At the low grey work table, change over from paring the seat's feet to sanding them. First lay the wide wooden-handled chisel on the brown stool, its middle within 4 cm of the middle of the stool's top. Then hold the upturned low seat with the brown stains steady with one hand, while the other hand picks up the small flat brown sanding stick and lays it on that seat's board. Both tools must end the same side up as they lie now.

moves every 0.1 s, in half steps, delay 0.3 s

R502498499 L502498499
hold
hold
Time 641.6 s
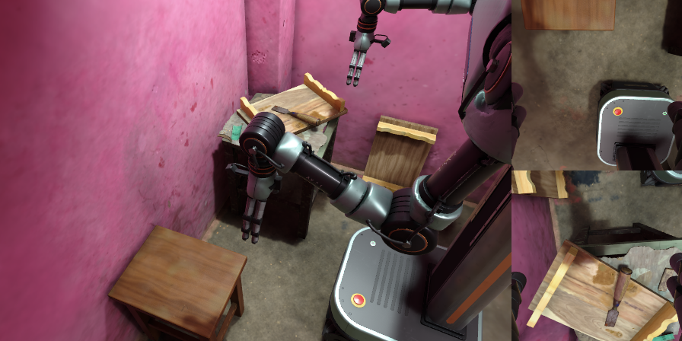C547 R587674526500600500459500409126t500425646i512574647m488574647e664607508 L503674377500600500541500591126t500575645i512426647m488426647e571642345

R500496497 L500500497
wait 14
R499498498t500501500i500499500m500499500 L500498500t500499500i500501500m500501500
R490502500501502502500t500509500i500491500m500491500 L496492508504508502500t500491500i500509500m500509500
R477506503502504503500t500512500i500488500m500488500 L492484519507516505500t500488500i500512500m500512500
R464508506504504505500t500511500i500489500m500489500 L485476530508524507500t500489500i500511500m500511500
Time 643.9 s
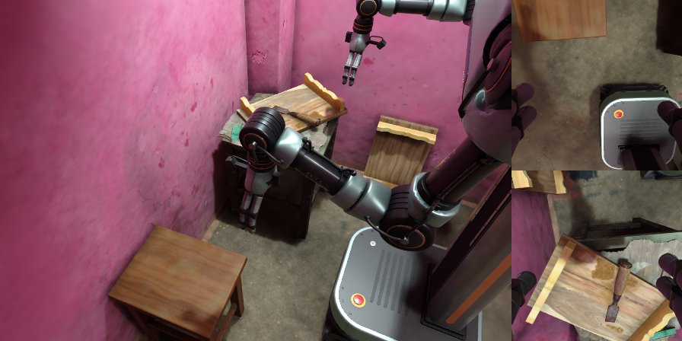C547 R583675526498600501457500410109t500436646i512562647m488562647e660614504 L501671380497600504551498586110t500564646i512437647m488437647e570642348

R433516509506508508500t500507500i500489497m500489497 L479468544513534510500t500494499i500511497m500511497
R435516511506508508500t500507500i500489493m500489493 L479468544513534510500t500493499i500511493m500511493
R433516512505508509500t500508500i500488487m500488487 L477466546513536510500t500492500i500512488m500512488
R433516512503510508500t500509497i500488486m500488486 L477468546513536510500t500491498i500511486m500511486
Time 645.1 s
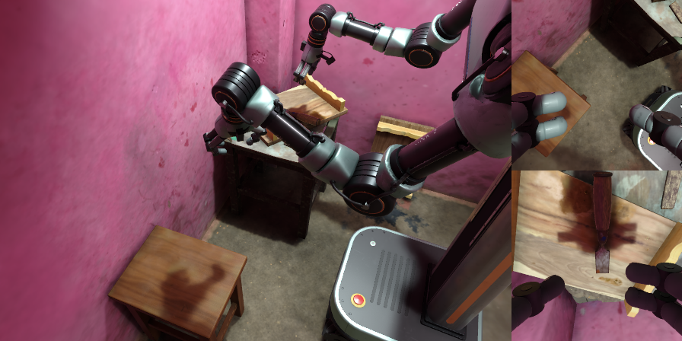C547 R543686534485598511442500419048t500466634i512531631m488531631e620631487 L486651411492593535597499524051t500536634i512468631m488468631e555634362

Rt500504498i500496499m500496499 L476466547515536509500t500499499i500499500m500499500
Rt500499500i500501500m500501500 L477466546513536510500t500500498i500499500m500499500
Rt500502499i500498499m500498499 L479468544513534510500
Rt500499498i500503500m500503500 L479470542512530509500
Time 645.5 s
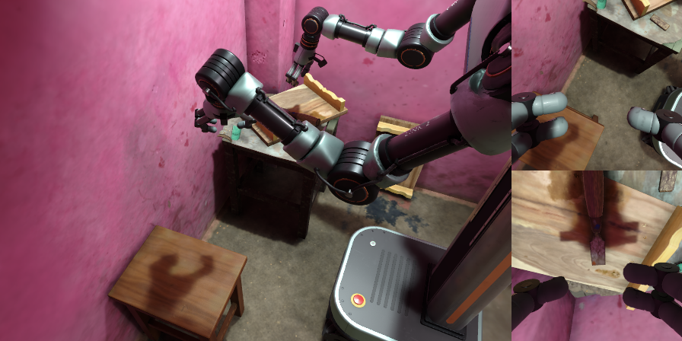C547 R537688535484598513439500421044t500468631i512529631m488529631e615631486 L481645422497589545600504499047t500533631i512469630m488469630e547629365

L480472536512528509500
Ri500502501m500502501 L485478527508522507500
L491486517507516505500
L497490510
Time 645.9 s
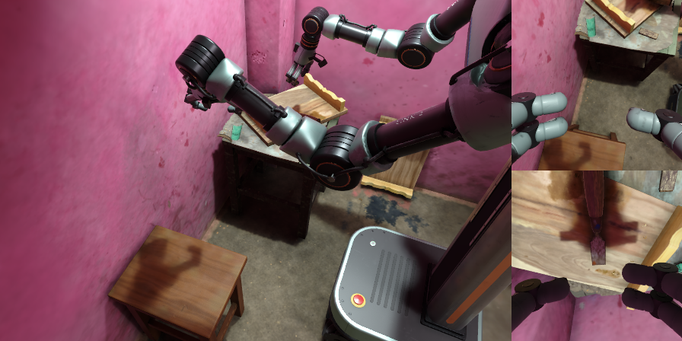C547 R537688535483598513439500421042t500469630i512528630m488528630e615631486 L476638432503585553596512474047t500533630i512469630m488469630e539622369

hold
hold
hold
hold
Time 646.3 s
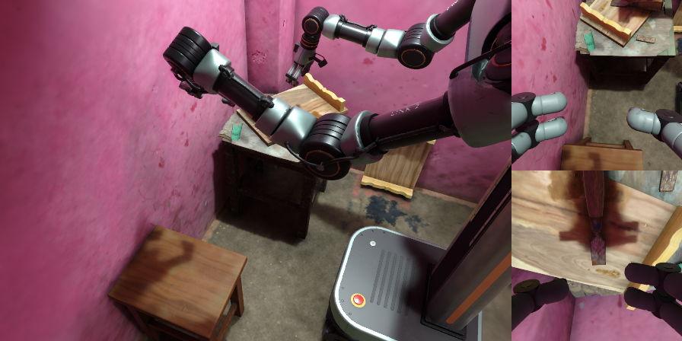C547 R537688535483598513439500421044t500469629i512530631m488530631e615631486 L473635437507582557591517463047t500533629i512468630m488468630e535617371

hold
hold
R502496499 L502498496
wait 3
R500500497 L502502499
R500512497e496514501 L502512499e498512501
R502528499e496532501 L502528499e497530502
R502542499e497542500 L502542499e497542500
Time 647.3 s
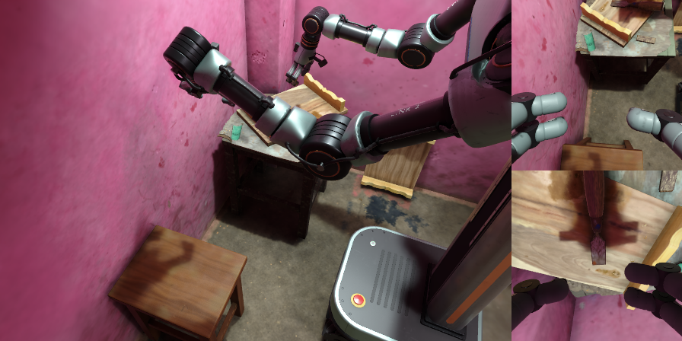C547 R538688535483598513439500421044t500469629i512530631m488530631e615631486 L473635437507582557592517463047t500533629i512468630m488468630e535618371

R500550500e496542498 L502552499e500544500
R500548497e496542498 L500550497e502542499
R500540497e497542500 L500542497e497540500
R502538499e497542500 L500538497e497540500
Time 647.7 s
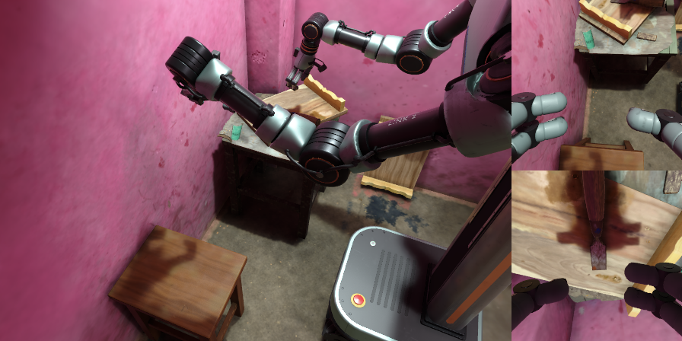C547 R538694535484598513439500421044t500469629i512530631m488530631e615637486 L473641437507582557592517463047t500533629i512468630m488468630e535623371

R502538499e496542501 L502538499e498540501
R502540499e496540501 L502540499e498540501
R502536499e496540501 L502536499e498538501
R502528499e497540502 L502528499e494536502
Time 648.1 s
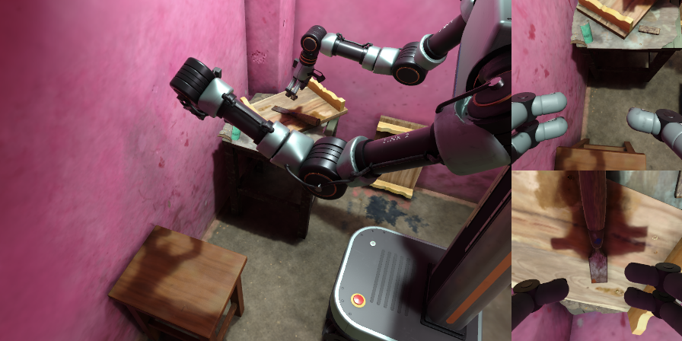C547 R538704535483598513439500421044t500469629i512530631m488530631e615646486 L473651437507582557592517463048t500533629i512468630m488468630e535633370

R502512499e497526502 L502512499e494522502
hold
hold
hold
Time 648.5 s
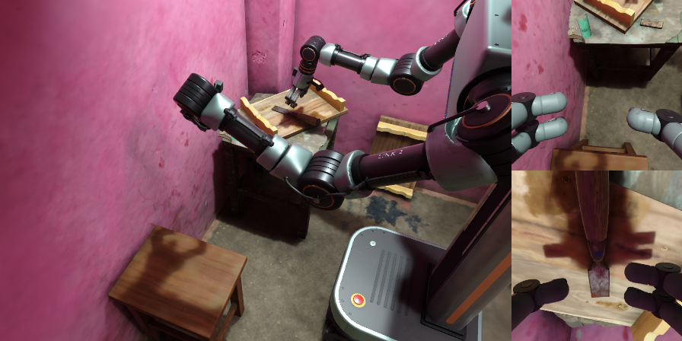C547 R538712535484598513439500421044t500469629i512530631m488530631e615655486 L473659437507582557592517463048t500533629i512468630m488468630e535641370

hold
R499516498
R499534498
R499550498
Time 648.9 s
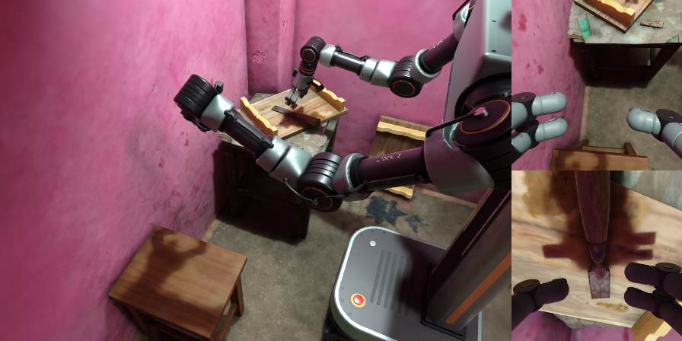C547 R538712535483598513439500421044t500469629i512530631m488530631e615656486 L473660437507582557591517463048t500533629i512468630m488468630e535642371

R499554498500498500500
R499554498
R500544500
R502532499
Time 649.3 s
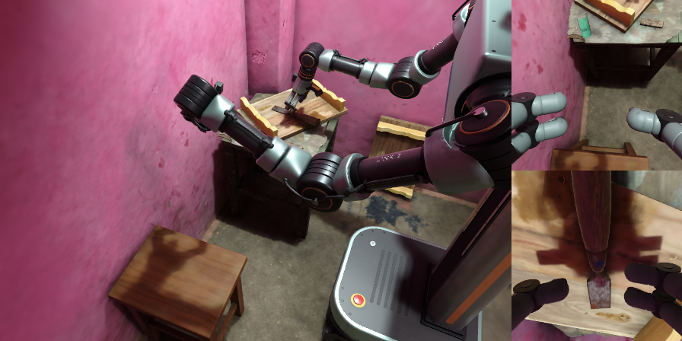C547 R537719535484598513439500420044t500469629i512530631m488530631e614656485 L473660437507582557592517463048t500533629i512468630m488468630e535642371

R502522499
R502510499
hold
hold
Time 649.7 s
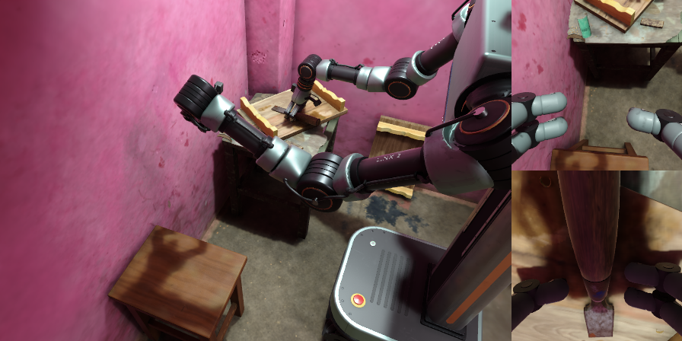C547 R537729535484598512440500420044t500469629i512530631m488530631e611656484 L473660437507582557592517463048t500533629i512468630m488468630e535642371

Rt500507500i500495500m500495499
Rm500495500
Rm500495500
Ri500495500m500495500
Ri500496501m500495500
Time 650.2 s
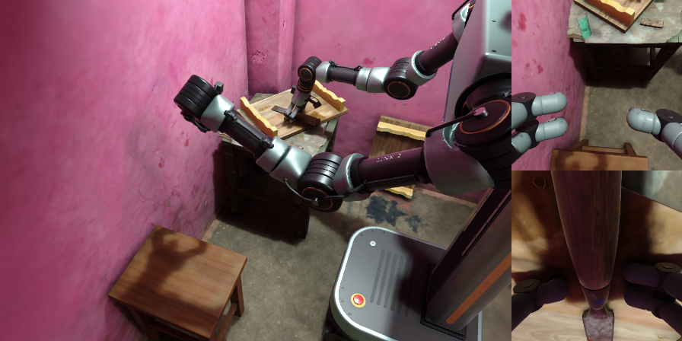C547 R537730535483598512440500420043t500470629i512529630m488530631e611656484 L473660437507582557592517463048t500533629i512468630m488468630e535642371

Rt500501501i500496501m500495500
Rt500502500i500496501m500495500
Rt500503500i500496500m500495500
Rt500504500i500495501m500495500
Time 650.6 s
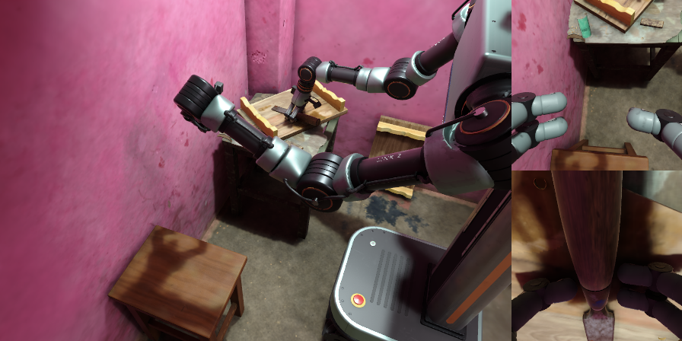C547 R537731535484598512440500420031t500476629i512524630m488523631e611656484 L473660437507582557592517463048t500533629i512468630m488468630e535642371

Rt500504500i500495500m500495500
Rt500504500m500495500
Rt500504500i500501500m500495500
Rt500502498i500498499m500498498
